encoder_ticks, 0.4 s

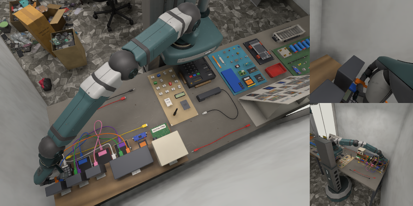R joints 66 80 33 29 25, 409 -727 940, 26 5 -97, 7 -100 -3, 0, tips 18 35 106, 19 55 107, 7 45 62. Torso joints 740. Base. Camera 520 -355 1690, -33 18 -93, 40 92 3
2802,2959,2424,2379,2331,0,18,35,106,19,55,107,7,45,62,740,0,0,2048

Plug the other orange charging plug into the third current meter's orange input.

2795,2968,2407,2386,2332,1,22,56,92,24,36,93,7,45,62,740,0,0,2048
